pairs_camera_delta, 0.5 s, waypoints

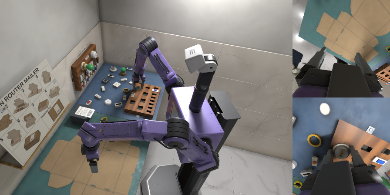R -66 -79 1675, -8 72 69, 94 -19 30, 56. L -236 287 961, -7 72 69, -18 -69 70, 94. Base. Camera 1162, 7 -72 -69

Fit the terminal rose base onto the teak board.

R: position x=+0 y=-1 z=+0 grip=+15 | L: position x=+0 y=+0 z=+0 | base forward=+0 left=+0 turn_left=+0.0
